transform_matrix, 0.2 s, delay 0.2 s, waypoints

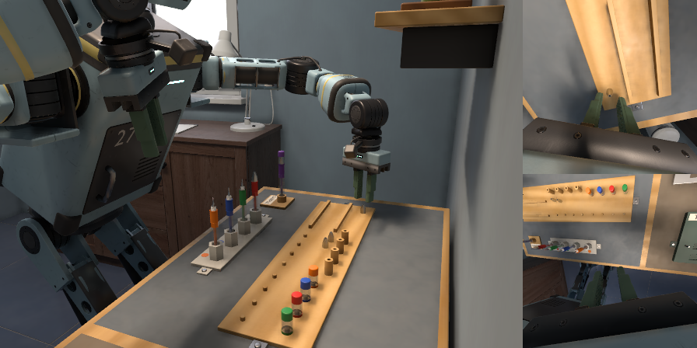R 357 -278 282, 0 25 -97, 24 -94 -24, 26. L 579 242 48, 0 0 -100, -88 48 0, 26. Base. Camera 742 -757 414, -39 87 -30, 92 40 -2
right matrix: 0.970 0.242 0.000 0.357 0.234 -0.941 0.245 -0.278 0.060 -0.238 -0.969 0.282; gripper: 0.026
left matrix: -0.479 -0.878 -0.003 0.579 -0.878 0.479 -0.002 0.242 0.003 0.001 -1.000 0.048; gripper: 0.026
base: 0.000 0.000 0.000

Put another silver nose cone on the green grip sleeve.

right matrix: 0.971 0.238 -0.004 0.357 0.231 -0.941 0.247 -0.278 0.055 -0.241 -0.969 0.282
left matrix: -0.483 -0.876 0.001 0.579 -0.876 0.483 -0.002 0.243 0.001 -0.002 -1.000 0.039
